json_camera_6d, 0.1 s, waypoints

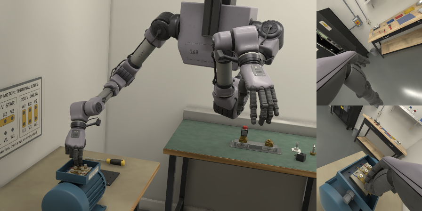R -329 236 1637, -7 96 26, 4 26 -97, 1, tips 15 39 124, 21 56 125, 5 54 125, -12 41 58, -27 38 53. L 249 23 1095, -7 96 25, -24 -27 93, 96, tips 15 12 123, 26 -105 124, 5 -106 125, -16 -106 122, -40 -102 103. Base. Camera 883, 7 -96 -26
{"right": {"position": [-0.329, 0.236, 1.637], "rotation": [0.997, 0.058, 0.054, 0.038, 0.259, -0.965], "gripper": 0.001, "thumb": [0.015, 0.039, 0.124], "index": [0.021, 0.056, 0.125], "middle": [0.005, 0.054, 0.125], "ring": [-0.012, 0.041, 0.058], "little": [-0.027, 0.038, 0.053]}, "left": {"position": [0.249, 0.023, 1.095], "rotation": [-0.969, -0.010, -0.247, -0.236, -0.265, 0.935], "gripper": 0.096, "thumb": [0.015, 0.012, 0.123], "index": [0.026, -0.105, 0.124], "middle": [0.005, -0.106, 0.125], "ring": [-0.016, -0.106, 0.122], "little": [-0.040, -0.102, 0.103]}, "base": [0.000, 0.000, 0.000]}

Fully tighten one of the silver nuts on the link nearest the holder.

{"right": {"position": [-0.330, 0.235, 1.637], "rotation": [0.988, 0.102, -0.114, -0.136, 0.244, -0.960], "gripper": 0.000, "thumb": [0.017, 0.051, 0.119], "index": [0.020, 0.048, 0.122], "middle": [0.005, 0.048, 0.122], "ring": [-0.012, 0.042, 0.056], "little": [-0.027, 0.039, 0.052]}, "left": {"position": [0.249, 0.023, 1.096], "rotation": [-0.969, -0.010, -0.247, -0.236, -0.265, 0.935], "gripper": 0.096, "thumb": [0.015, 0.012, 0.123], "index": [0.026, -0.105, 0.124], "middle": [0.005, -0.106, 0.125], "ring": [-0.016, -0.106, 0.122], "little": [-0.040, -0.102, 0.103]}, "base": [0.000, 0.000, 0.000]}
